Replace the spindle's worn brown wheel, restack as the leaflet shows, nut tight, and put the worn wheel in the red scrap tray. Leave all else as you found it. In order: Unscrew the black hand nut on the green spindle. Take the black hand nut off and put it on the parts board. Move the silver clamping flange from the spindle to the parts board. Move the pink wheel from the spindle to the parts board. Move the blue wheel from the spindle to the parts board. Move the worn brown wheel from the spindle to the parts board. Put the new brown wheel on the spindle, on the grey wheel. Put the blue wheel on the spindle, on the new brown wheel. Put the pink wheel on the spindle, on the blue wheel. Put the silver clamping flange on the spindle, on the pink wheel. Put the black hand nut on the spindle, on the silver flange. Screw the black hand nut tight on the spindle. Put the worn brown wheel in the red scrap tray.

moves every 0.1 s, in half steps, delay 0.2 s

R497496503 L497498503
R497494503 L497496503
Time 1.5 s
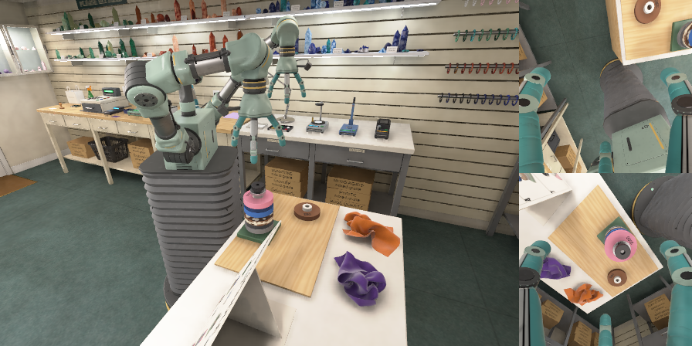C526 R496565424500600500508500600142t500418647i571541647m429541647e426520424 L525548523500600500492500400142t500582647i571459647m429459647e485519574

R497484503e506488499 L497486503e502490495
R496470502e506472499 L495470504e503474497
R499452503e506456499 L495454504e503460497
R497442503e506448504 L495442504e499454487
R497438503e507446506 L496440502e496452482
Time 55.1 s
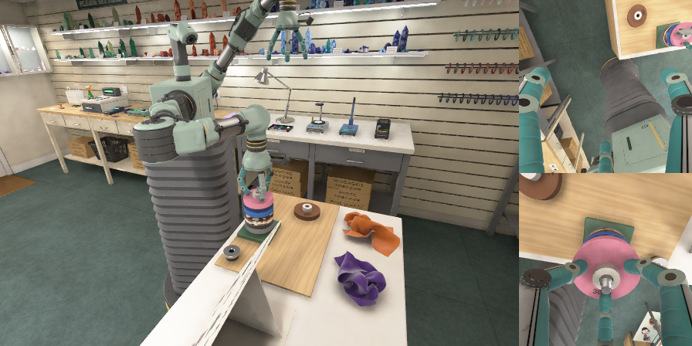C526 R495608437500600500431500428050t500467647i529517647m471517647e438548396 L525512523500600500492500400142t500582647i571459647m429459647e485482573

Rt500506500i498499500m505497500
Rt500505497i493495496m507496496
Rt500514492i481489489m518489489
Rt500522487i471483481m528484481
R498494501t500524487i470483481m529483481
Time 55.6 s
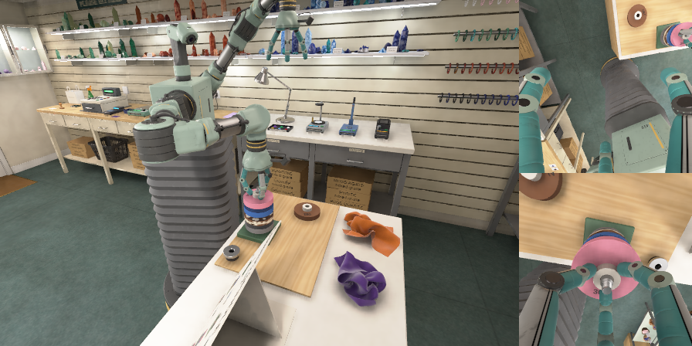C526 R495608437500600500431500428032t500478648i522513648m479513648e438548396 L525512523500600500492500400142t500582647i571459647m429459647e485482574

R497476503m528484482
R497452503
R499418503
R501396506
R509388525
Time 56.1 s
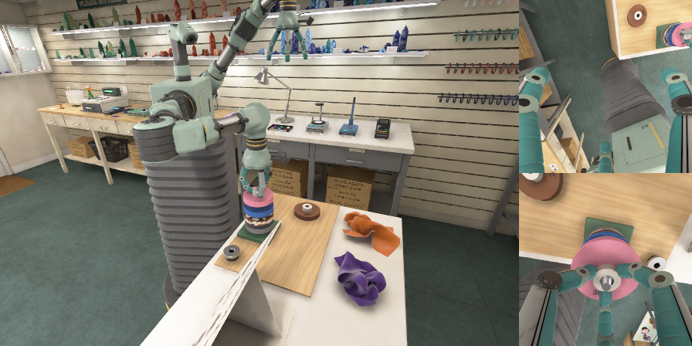C526 R495605437500600500431500428029t500479646i520512646m480512646e438547396 L526512523500600500492500400142t500582647i571459647m429459647e485482574

R519400548
R533440579
R544486599
R545532605
R543564597
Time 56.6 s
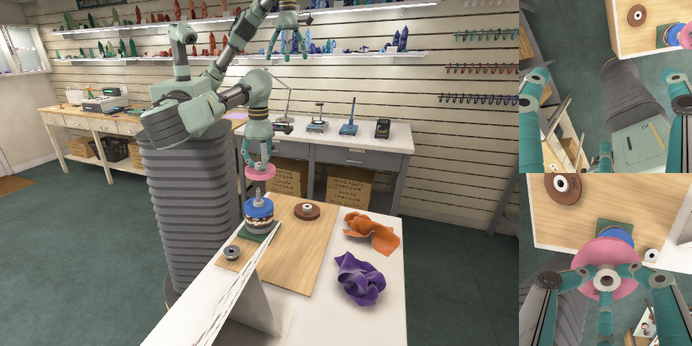C526 R499585444500600500431500428029t500479646i520513646m480512646e447539399 L525512523500600500492500400142t500582647i571459647m429459647e485482574

R533588579
R525604561
R516614545t500522488i472481481
R511620534
R507622525e525564517
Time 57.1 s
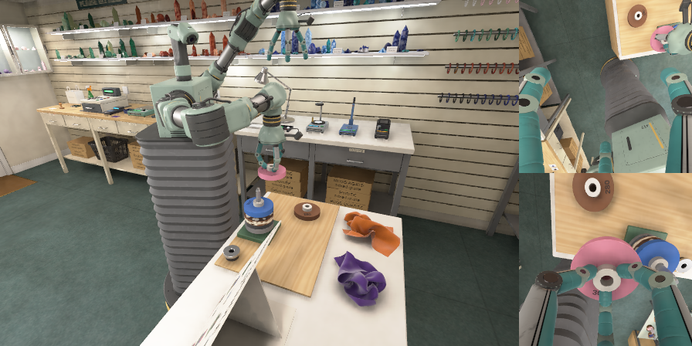C526 R509602465499600500431499428029t500479646i520513646m480512646e469546409 L526512523500600500492500400142t500582647i571459647m429459647e485482573

R504622518e517564514
R500614511e509560511
R499604507
R499578503
R498552501
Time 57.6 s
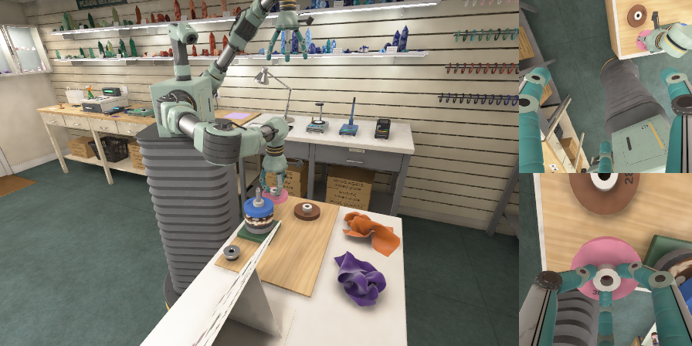C526 R510631469499600500431500428029t500479646i520512646m480512646e473561412 L526512523500600500492500400142t500582647i571459647m429459647e485482574

R498524501
hold
R497498503
Rm528485482
hold
